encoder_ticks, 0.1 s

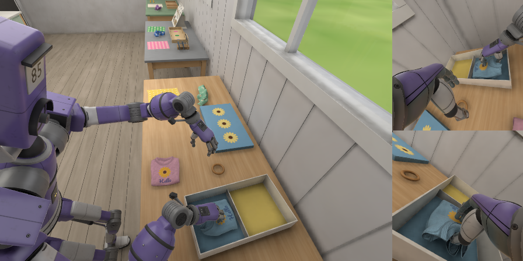R joints 60 31 -40 102 16 -68 38, 596 -130 58, 20 2 -98, 97 11 20, 38, tips 15 20 124, 21 73 125, 4 73 125, -13 74 121. L joints 90 29 -40 88 63 -85 -3, 602 99 223, 0 0 -100, -72 69 0, 66, tips 15 -6 124, 21 -87 126, 4 -87 125, -12 -88 122. Torso joints 421. Base. Camera 458 -400 841, 16 70 -70, 98 -19 4
2729,2396,1594,3212,2233,1277,2477,38,15,20,124,21,73,125,4,73,125,-13,74,121,3075,2376,1590,3052,2766,1078,2017,66,15,-6,124,21,-87,126,4,-87,125,-12,-88,122,421,0,0,2048

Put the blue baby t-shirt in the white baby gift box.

2742,2396,1596,3218,2264,1238,2469,38,15,20,124,21,74,125,4,73,125,-13,74,121,3075,2376,1590,3052,2766,1078,2017,66,15,-6,124,21,-87,126,4,-87,125,-12,-87,122,421,0,0,2048
